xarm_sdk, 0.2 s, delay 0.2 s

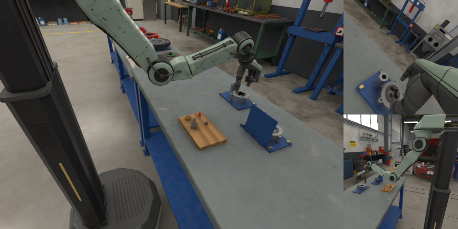R 754 -55 96, 0 0 -100, 97 24 0, 46, tips 19 12 149, 20 100 150, 8 53 89, -14 48 79. Base. Camera 112 -688 518, 30 75 -60, 93 -36 1
arm.set_servo_cartesian([753.6, -55.4, 96.4, -180.0, 0.1, 103.7])
arm.set_gripper_position(336)
arm.move_thumb(19.4, 11.8, 148.6)
arm.move_index(19.7, 99.9, 149.7)
arm.move_middle(8.0, 52.8, 89.4)
arm.move_ring(-13.6, 48.2, 79.3)
base.move(0.0, 0.0, 0.0)

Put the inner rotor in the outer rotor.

arm.set_servo_cartesian([737.2, -61.4, 123.1, -181.6, 0.5, 102.7])
arm.set_gripper_position(282)
arm.move_thumb(19.4, 16.2, 148.6)
arm.move_index(19.7, 96.1, 149.8)
arm.move_middle(8.0, 52.9, 89.6)
arm.move_ring(-13.6, 48.5, 79.0)
base.move(0.1, 0.0, 0.0)
